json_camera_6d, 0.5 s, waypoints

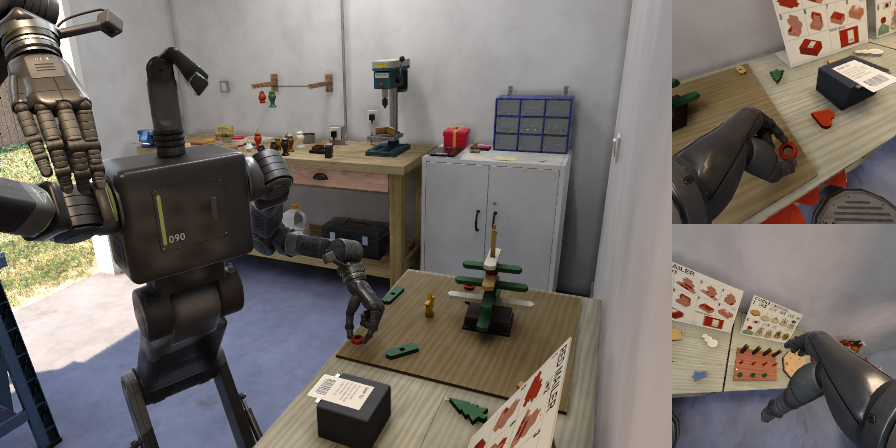R -306 -63 631, 4 94 33, 60 24 -76, 96, tips 15 -12 123, 21 106 124, 4 106 125, -13 107 122, -28 104 102. L 56 275 1288, -24 97 -8, -82 -16 55, 15, tips 15 -25 124, 15 -66 125, 7 -43 69, -10 -40 61, -21 -40 55. Base. Camera 739, -4 -94 -33
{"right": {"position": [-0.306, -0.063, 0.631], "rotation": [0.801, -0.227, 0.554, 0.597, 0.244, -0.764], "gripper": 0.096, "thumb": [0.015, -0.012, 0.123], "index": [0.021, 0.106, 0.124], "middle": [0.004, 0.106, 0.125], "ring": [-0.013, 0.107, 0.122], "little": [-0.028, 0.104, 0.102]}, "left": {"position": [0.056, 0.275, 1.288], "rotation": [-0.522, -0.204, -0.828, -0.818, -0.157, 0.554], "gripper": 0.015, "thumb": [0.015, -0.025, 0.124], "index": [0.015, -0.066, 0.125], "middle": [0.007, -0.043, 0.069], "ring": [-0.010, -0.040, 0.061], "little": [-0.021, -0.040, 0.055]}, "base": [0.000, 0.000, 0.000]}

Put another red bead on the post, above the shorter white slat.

{"right": {"position": [-0.306, -0.063, 0.630], "rotation": [0.801, -0.228, 0.554, 0.597, 0.244, -0.764], "gripper": 0.096, "thumb": [0.015, -0.012, 0.123], "index": [0.021, 0.106, 0.124], "middle": [0.004, 0.106, 0.125], "ring": [-0.013, 0.107, 0.122], "little": [-0.028, 0.104, 0.102]}, "left": {"position": [0.140, 0.210, 1.247], "rotation": [-0.280, -0.116, -0.953, -0.955, -0.064, 0.289], "gripper": 0.001, "thumb": [0.015, -0.029, 0.123], "index": [0.015, -0.061, 0.124], "middle": [0.007, -0.044, 0.066], "ring": [-0.010, -0.041, 0.059], "little": [-0.021, -0.040, 0.054]}, "base": [0.000, 0.000, 0.000]}
